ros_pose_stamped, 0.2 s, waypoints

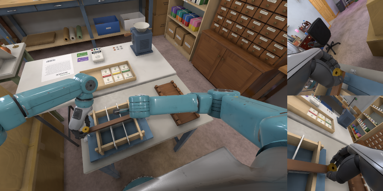R 434 -130 99, -1 0 -100, 87 -49 -1, 21, tips 16 28 124, 24 64 125, 6 64 125. L 433 136 98, -1 0 -100, 79 -61 -1, 21, tips 16 -28 124, 24 -62 125, 6 -64 125. Base. Camera 133 -27 622, 58 -22 -79, -36 -93 0
right_pose: {position: {x: 0.4344, y: -0.1304, z: 0.0993}, orientation: {x: -0.864, y: -0.503, z: 0.002, w: 0.002}}
right_gripper: {position: 0.0211}
right_thumb: {thumb_x: 0.0157, thumb_y: 0.0279, thumb_z: 0.1241}
right_index: {index_x: 0.0239, index_y: 0.0643, index_z: 0.1250}
right_middle: {middle_x: 0.0055, middle_y: 0.0637, middle_z: 0.1246}
left_pose: {position: {x: 0.4328, y: 0.1358, z: 0.0982}, orientation: {x: -0.897, y: -0.441, z: 0.002, w: 0.002}}
left_gripper: {position: 0.0205}
left_thumb: {thumb_x: 0.0155, thumb_y: -0.0278, thumb_z: 0.1241}
left_index: {index_x: 0.0238, index_y: -0.0625, index_z: 0.1247}
left_middle: {middle_x: 0.0060, middle_y: -0.0641, middle_z: 0.1246}
base: {forward: 0.0000, left: 0.0000, turn_left: 0.000}

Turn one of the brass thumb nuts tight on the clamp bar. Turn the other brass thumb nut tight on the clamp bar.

right_pose: {position: {x: 0.4348, y: -0.1312, z: 0.1008}, orientation: {x: -0.864, y: -0.504, z: 0.003, w: 0.001}}
right_gripper: {position: 0.0065}
right_thumb: {thumb_x: 0.0177, thumb_y: 0.0438, thumb_z: 0.1202}
right_index: {index_x: 0.0225, index_y: 0.0564, index_z: 0.1227}
right_middle: {middle_x: 0.0065, middle_y: 0.0567, middle_z: 0.1226}
left_pose: {position: {x: 0.4314, y: 0.1353, z: 0.0983}, orientation: {x: -0.898, y: -0.440, z: 0.002, w: 0.002}}
left_gripper: {position: 0.0056}
left_thumb: {thumb_x: 0.0140, thumb_y: -0.0439, thumb_z: 0.1192}
left_index: {index_x: 0.0226, index_y: -0.0566, index_z: 0.1230}
left_middle: {middle_x: 0.0058, middle_y: -0.0565, middle_z: 0.1216}
base: {forward: -0.0001, left: -0.0001, turn_left: 0.000}
